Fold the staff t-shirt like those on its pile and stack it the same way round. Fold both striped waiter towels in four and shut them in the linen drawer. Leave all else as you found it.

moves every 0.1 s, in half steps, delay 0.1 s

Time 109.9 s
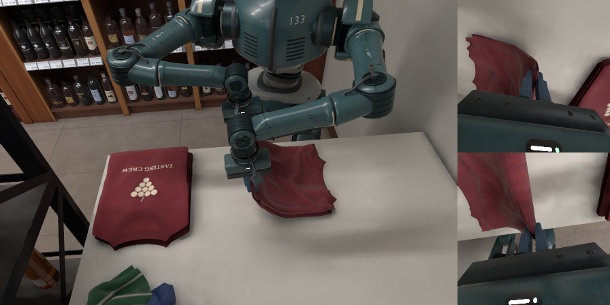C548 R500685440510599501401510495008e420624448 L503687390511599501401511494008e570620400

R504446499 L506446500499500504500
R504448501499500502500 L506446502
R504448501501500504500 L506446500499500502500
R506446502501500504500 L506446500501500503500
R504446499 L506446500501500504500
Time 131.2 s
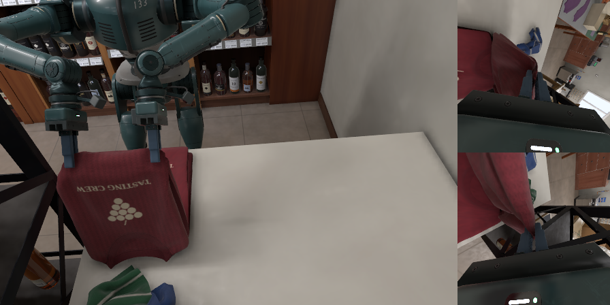C548 R397648379503571430503430429008e329602453 L446648381503571430503430429008e502600468

R499516531506500500500 L499516531506500500500
R497510522504500499500 L499510523
R498506512 L500506513502500501500
R499502504502500501500 L499502504502500501500
hold
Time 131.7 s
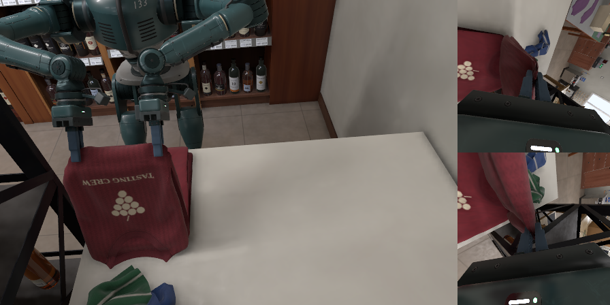C548 R396651386503574433503433426008e327603454 L446651388503574433503433426008e504600470

hold
hold
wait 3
R499506508 L499506508502500501500
R501512517502500501500 L501512517
R500520527504500501500 L500520527504500499500
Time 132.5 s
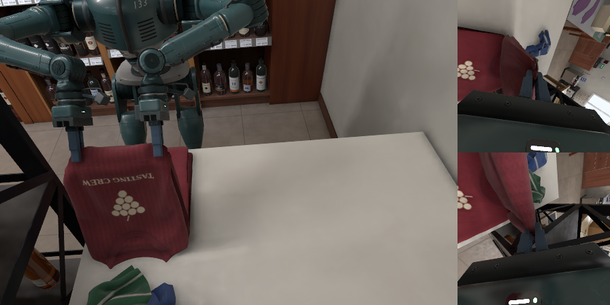C548 R396652387503575434504433425008e327603454 L446652389503575434503434425008e505601470

R497524535506500500500 L499524535506500500500e508498507
R496528539506500500500 L499528537506500500500e510500507
R498528539506500500500 L499526537504500499500e510502507
R499528537506500500500 L499528537506498500500
R499528537506500500500 L499528537506498500500
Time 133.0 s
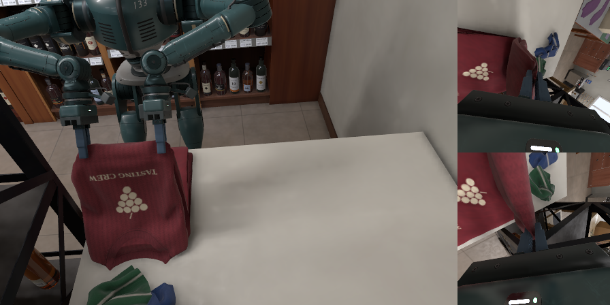C548 R396660397503578438503438422008e324605454 L446660399503578438504438422008e507601471

R499528537506500500500 L498528539506500502500
R497528537506500500500 L498528539506500502500
R497528537506500502500 L499530537506500500500e510520501
R497530537506500502500 L499530535506500500500e516536501
R499532537506500500500 L499530535508500501500e515552499
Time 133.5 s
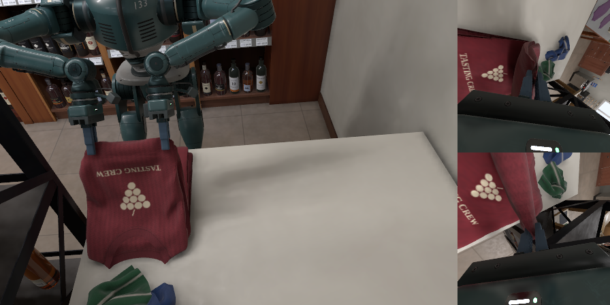C548 R396666406502581441504441419008e322607454 L445667409503581441504441419008e511606472

R499530537506500500500 L499530537508500501500e516554501
R497530535508500501500 L499530537506500500500e514554502
R497530535508500501500 L497530535504500499500e513550504
R499530535506500500500e501506498 L499530535506500500500e508552507
R499530537506500500500e503496499 L499530535506500500500e509552505
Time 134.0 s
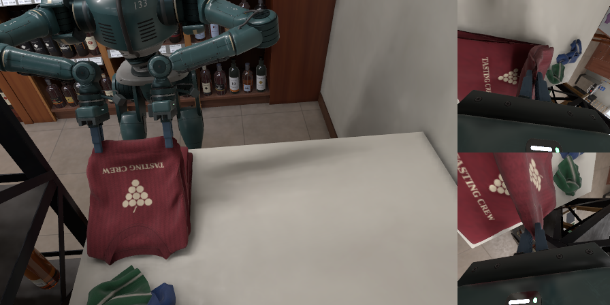C548 R395675416502585447504447416008e321610454 L445675418503584446504446416008e514621473

R499530535506500500500e503508497 L499530535506500500500e506548506
R499532537506500502500 L497534535508500501500e508552509
R497530535506500500500 L497532535e505548510
R497532535508500501500 L499532535506500500500e503544509
R497532535 L499532535506500500500e503544511
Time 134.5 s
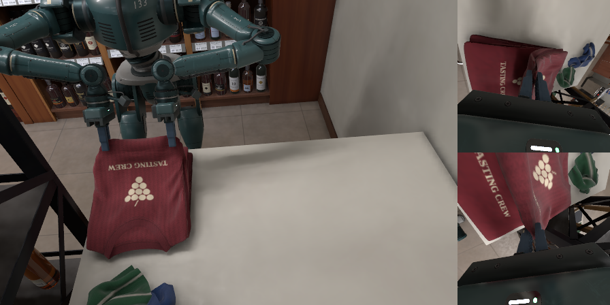C548 R395683426502587451504451413008e322614453 L444683428502587451504451413008e516634475

R499532535506500502500 L498532533506500500500e504546514
R498532533506500500500 L498532533506500500500e502542513
R498534533506500500500 L498534533506500500500e500538513
R498534533508500501500 L498534533506500500500e501538515
R498530533 L498532533506500502500e501536517
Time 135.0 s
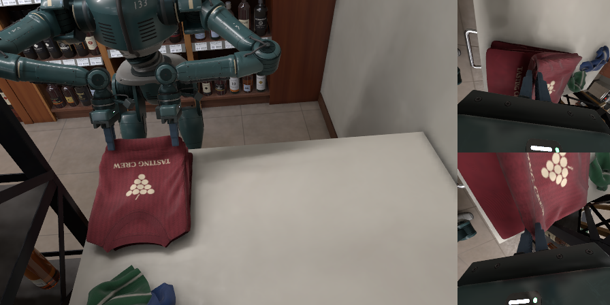C548 R394692435502590456504456410008e323618452 L444692437502590456504456410008e516645479

R498526527506500500500 L500526527506500502500e500530515
R498518518 L500518519e499520510
R499510510 L499510510503500499500
hold
hold
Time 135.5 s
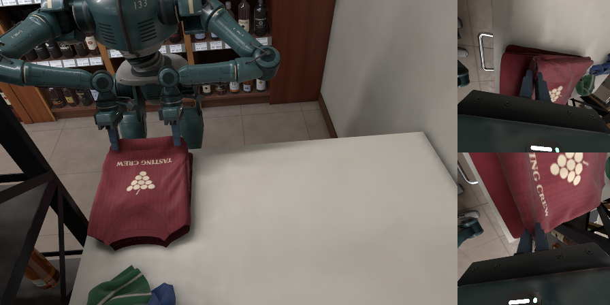C548 R394697440502591459504459409008e323621452 L444697443502591459504459409008e516650481

hold
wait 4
R501506504502500501500 L501506504502500501500
R499512510 L499512510
R499520516504500501500 L499520516504498501500e501518511
R498524520506500500500 L498524518506498502500e500524515
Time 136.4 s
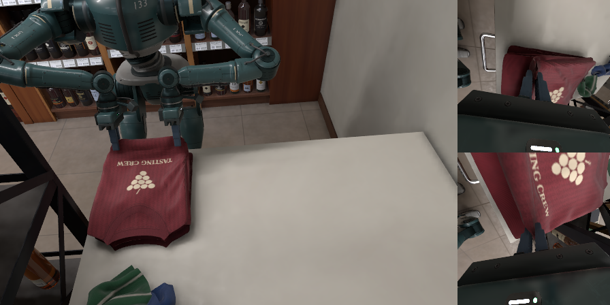C548 R394699442501592460504460408008e324623452 L444699444502592460504460408008e516652482

R498522518 L499522516e500520513
R498516512 L500516513502500501500e501512509
R500508506502500501500 Le501506504
L501502503
R500500500
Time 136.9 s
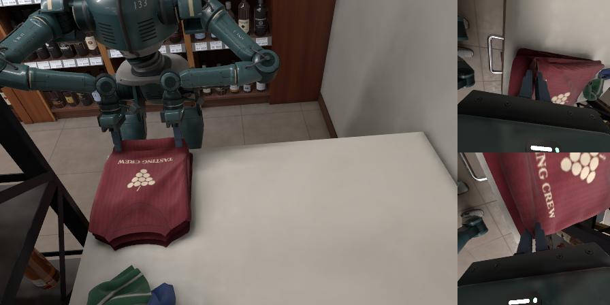C548 R394703445501593463504463407008e324625452 L443703447501593462505462408008e516655484

hold
hold
R499500502500500500537 L500500500502500501537
hold
L500500500500500500500
hold
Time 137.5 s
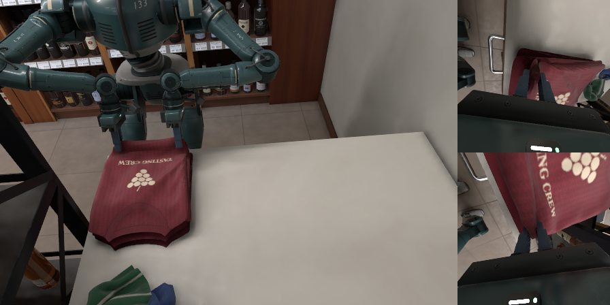C548 R394703445501593462504462407024e324625452 L443703447501593463505463407028e516655484

L500500500
hold
hold
hold
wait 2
R499494508504500499500 L499494508504500499500
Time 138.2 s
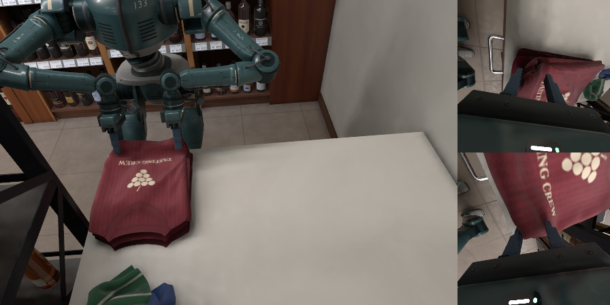C548 R394703445501593463504463407045e324625452 L443703447501593463505463407045e516655484

R499486516508498501500 L499486516509502499500
R498476525513498500500 L498474525513504498500
R497468529516500501500 L499466529515506499500
R497462529518500502500 L499462531518510497500
R498460527516500501500 L502460528518512497500
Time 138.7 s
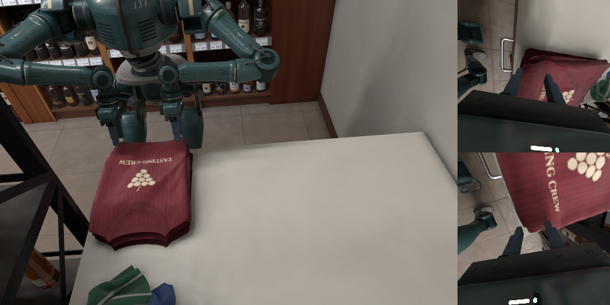C548 R393696451501597474505474403045e322621453 L443696454501597474500474403045e516652482

R500458521515500500500 L506458521516516497500
R500458515515500500500 L513458512513518498500
R499456508512500502500 L517458507511518497500
R500458506512500502500 L519458506511518497500
R501466504510500501500 L515466505509516497500
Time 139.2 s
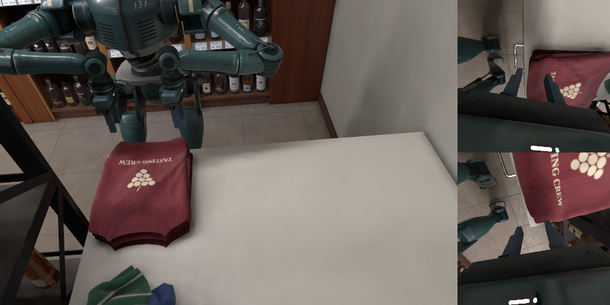C548 R393684455501599486505486401045e320615454 L447684457500599486483486402045e518645481

R499476502506500500500 L510476503507512498500
R500488500 L506488502
R500498500502500501500
R500500500
hold
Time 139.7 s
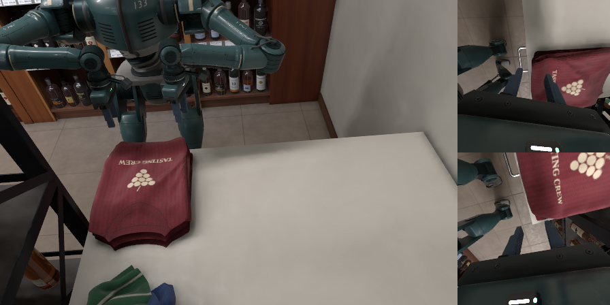C548 R393681455501599490505490401045e319614454 L448681458501599489478489403045e519643481

R501500498 L499502497
R501506492502500501500e504496499 L494506492504500499500
R503512484504500499500 L491510482506500500500
R504516474508502501500 L488516471508500501500
R504520468510500501500 L484522465510500501500
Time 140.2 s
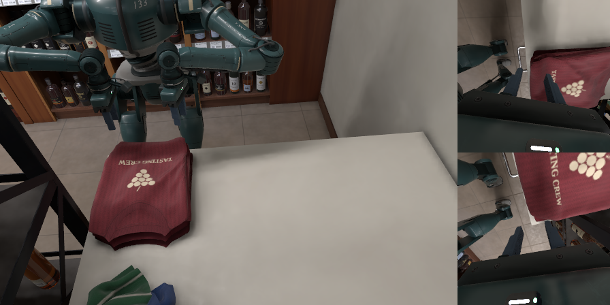C548 R394683452500600493504493400045e320614454 L446683454501600493478494403045e516644479

R503524463510500501500 L480526462510500501500
R503528465511500499500 L482528465510500501500
R501534471 L484534470506500500500
R497542476 L489540475
R495546482 L491544481
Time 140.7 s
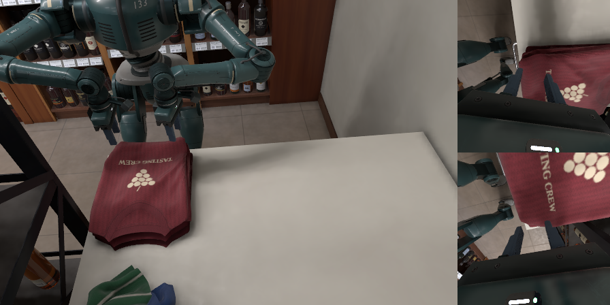C548 R394693443500600500505500400045e321620453 L442693445500600501478501402045e510648475

R496548486 L494548486
R499548491 L496550492
R501548498 L499548497
R500540500 L500540500e501510504
R500528500 L500528500
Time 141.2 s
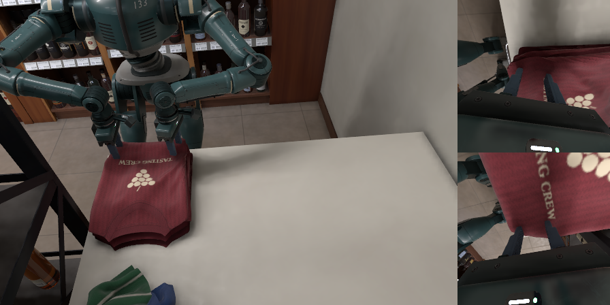C548 R393705442500600500505500400045e322627452 L441705444500600500478500402045e509653476

R500516500 L501516498
hold
hold
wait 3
R500504500 L501504503
R500514500500502500500 L501514503500498500500
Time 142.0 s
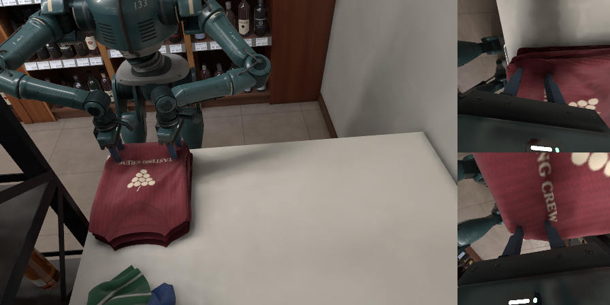C548 R393707442500600500505500400045e323628452 L441707444500600500478500402045e509653476

R500518500 L501520503
R500514500 L500516500
R500510500 L500512500
hold
hold
hold
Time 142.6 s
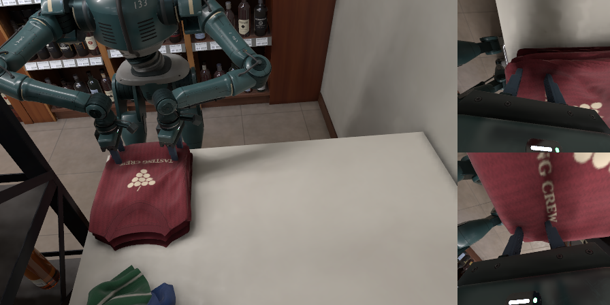C548 R393709442500600499504499400045e323630452 L441709444500600500479500402045e509655477

hold
R500508500
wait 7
R498496499 L500498500
R498484499 L500484500
R500466500502500501500 L500466500499500502500
R500452500 L503450499499502502500
R503446499500498500500 L505444497
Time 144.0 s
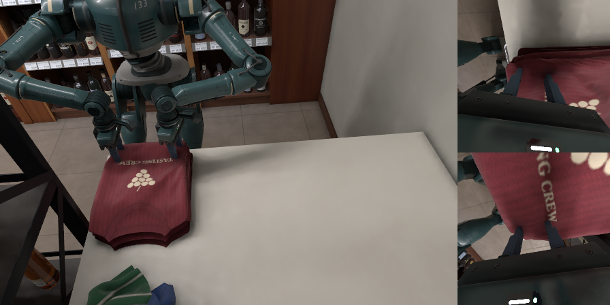C548 R393704442500600500504500400045e322626453 L441704444500600500479500402045e510652476

R505446497500496500500 L508446496500506500500
R508448494500494500500 L513448493500510500500
R509452490502492501500 L519450491500514500500
R512452487500492500500 L522452490500516500500
R514454490500492500500 L523454488500516500500
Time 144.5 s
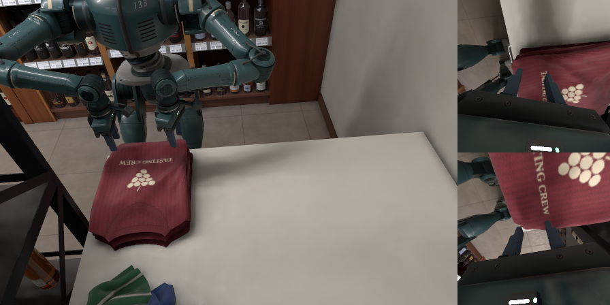C548 R395690440500600501509501400045e323620452 L445690442499600500470500405045e512645475

R511462493499494502500 L518462491500514500500
R506472494500496500500 L514474494501510498500
R504486495500498500500 L508486496
hold
hold
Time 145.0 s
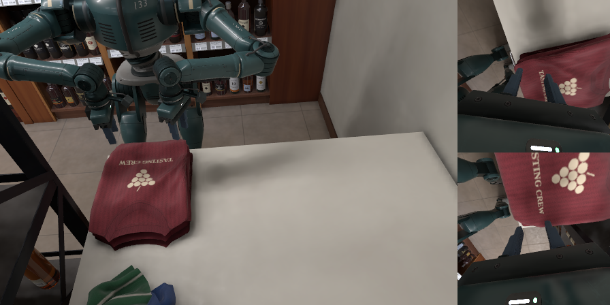C548 R397682438500600500513500401045e324617452 L448682440500600500462500408045e514642475

hold
B501501500
B502505500
B504511500
B507516500
R502500501 B510521500
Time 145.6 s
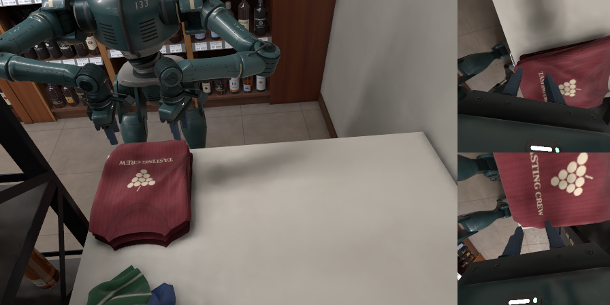C548 R400682437500600500513500401045e329617450 L451682439500600500462500408045e518642474

B512526500
B513530500
B514532500
B515534500
L500500500 B516536500
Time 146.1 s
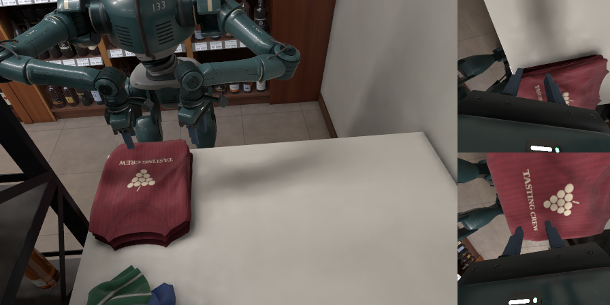C548 R418682430500600500513500401045e345617444 L469682432500600500462500408045e534642467

B516536500
B516536500
B515534500
B514532500
B513529500
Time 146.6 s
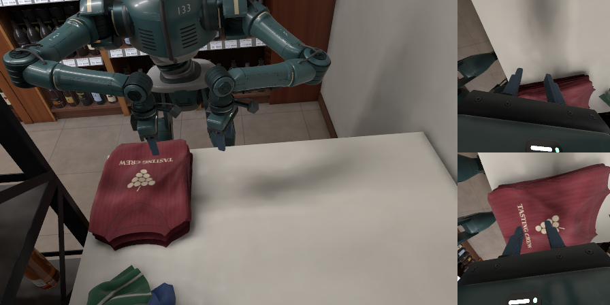C548 R436682423500600500513500401045e365617437 L487682426500600500462500408045e554642460

B511525500
B509521500
B507516500
B505510500
B503505500
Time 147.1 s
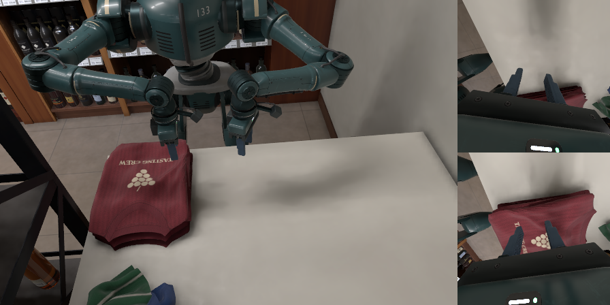C548 R448682419500600500513500401045e375617433 L499682421500600500462500408045e564642456

hold
hold
B500502500
B501503500
B502504500
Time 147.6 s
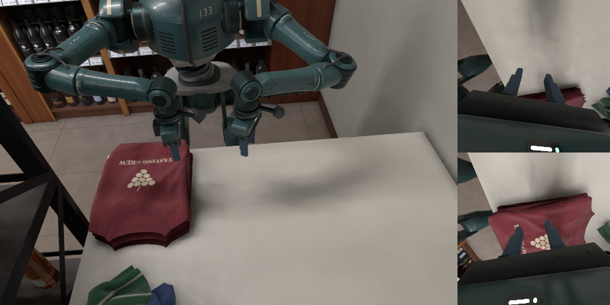C548 R449682418500600500513500401045e376617432 L500682421500600500462500408045e565642455

B503505500
B503506500
B503507500
B503507500
B503508500
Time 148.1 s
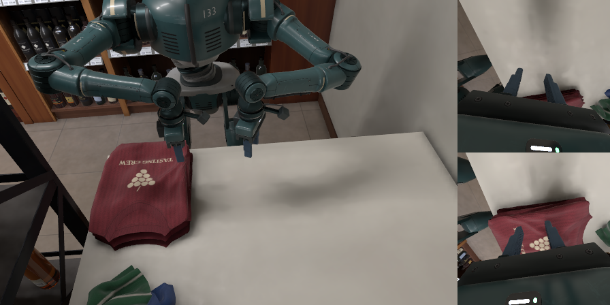C548 R452682417500600500513500401045e380617431 L503682419500600500462500408045e569642454

B503508500
B504509500
B504509500
B504509500
B504510500
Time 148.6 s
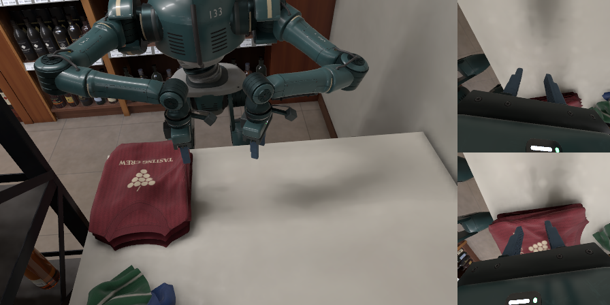C548 R457682415500600500513500401045e384617429 L508682418500600500462500408045e574642452

B505510500
B505510500
B504509500
B504509500
B504509500
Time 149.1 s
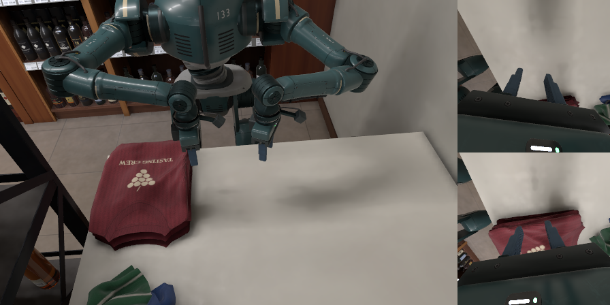C548 R462682413500600500513500401045e390617427 L513682416500600500462500408045e579642450

B504509500
B504509500
B504508500
B503508499
B503507500
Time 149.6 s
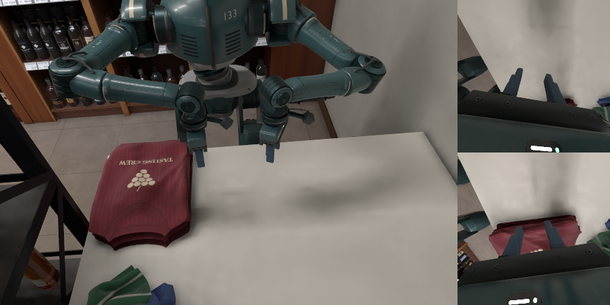C548 R467682411500600500513500401045e394617425 L518682414500600500462500408045e584642448

B503506500
B502505500
B502504500
B502503500
B501503500
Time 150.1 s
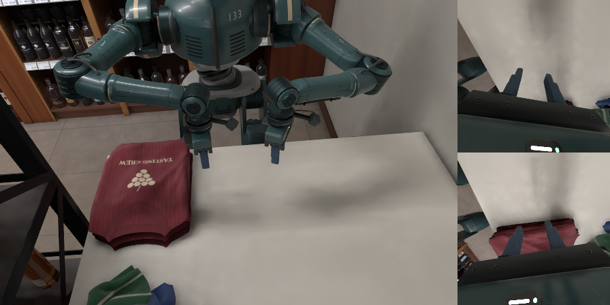C548 R470682410500600500513500401045e397617424 L521682412500600500462500408045e586642447

hold
hold
hold
hold
B501501500
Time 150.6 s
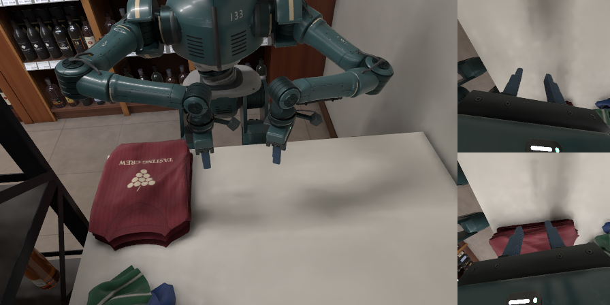C548 R470682410500600500513500401045e398617424 L522682412500600500462500408045e587642447

hold
B501502500
B501502500
B501502500
B501502500
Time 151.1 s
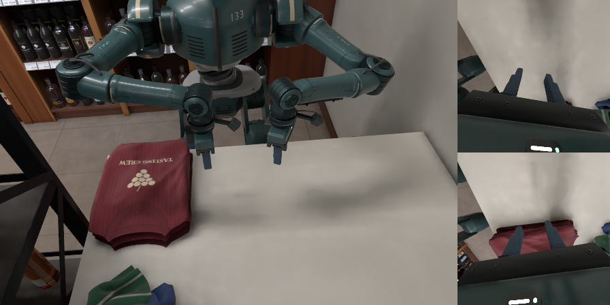C548 R471682410500600500513500401045e398617424 L522682412500600500462500408045e588642447

B501503500
B501503500
B501503500
B502504500
B502504500
